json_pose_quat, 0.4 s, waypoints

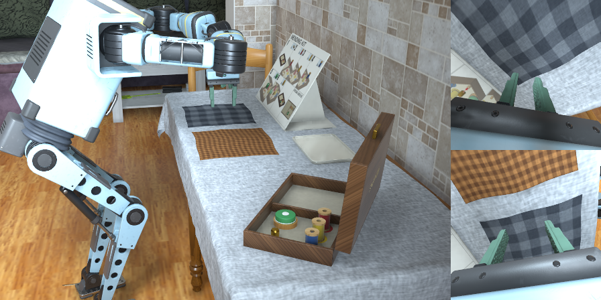R 449 -183 82, 1 -1 -100, -94 33 -1, 66. L 547 -19 97, 14 -1 -99, -40 91 -7, 27. Base. Camera -386 -1865 658, 42 83 -37, 89 -45 -1
{"right": {"position": [0.449, -0.183, 0.082], "rotation": [0.002, -0.579, 0.816, -0.005], "gripper": 0.066}, "left": {"position": [0.547, -0.019, 0.097], "rotation": [0.070, -0.206, 0.976, -0.021], "gripper": 0.027}, "base": [0.000, 0.000, 0.000]}

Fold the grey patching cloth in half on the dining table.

{"right": {"position": [0.449, -0.183, 0.072], "rotation": [0.000, -0.579, 0.816, -0.005], "gripper": 0.054}, "left": {"position": [0.536, -0.005, 0.085], "rotation": [0.044, -0.349, 0.936, -0.014], "gripper": 0.031}}
